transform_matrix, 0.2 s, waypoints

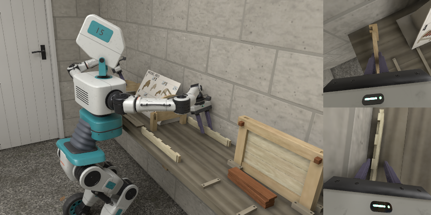R 541 -409 28, 11 -36 -93, -98 12 -16, 52. L 476 440 115, 38 -16 -91, -38 -92 0, 12. Base. Camera -620 -1386 731, 59 72 -36, 78 -62 4
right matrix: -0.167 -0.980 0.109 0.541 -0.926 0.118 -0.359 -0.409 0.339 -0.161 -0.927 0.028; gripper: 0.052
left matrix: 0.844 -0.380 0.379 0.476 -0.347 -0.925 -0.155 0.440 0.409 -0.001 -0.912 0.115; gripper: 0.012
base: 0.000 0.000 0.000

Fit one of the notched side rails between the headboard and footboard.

right matrix: -0.165 -0.981 0.104 0.541 -0.928 0.118 -0.354 -0.410 0.335 -0.155 -0.929 0.028; gripper: 0.000
left matrix: 0.843 -0.384 0.377 0.476 -0.351 -0.923 -0.156 0.440 0.408 -0.001 -0.913 0.115; gripper: 0.000
